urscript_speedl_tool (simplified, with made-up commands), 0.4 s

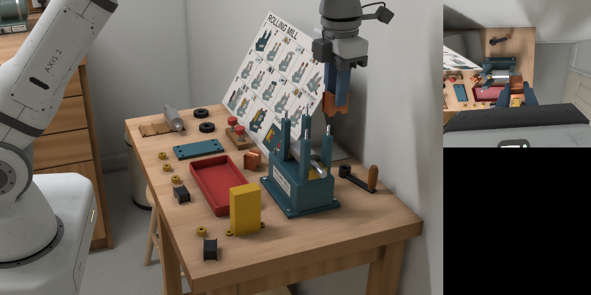R 203 430 944, 1 100 0, 39 -1 -92, 26. Base. Camera 1551, -1 49 87, 100 3 0

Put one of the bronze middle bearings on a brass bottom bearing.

speedl(in_tool([-0.044, -0.037, 0.058, 0.00, -0.01, 0.13]), a=5)
rq_move(255)
set_base([0.000, 0.000, 0.000])
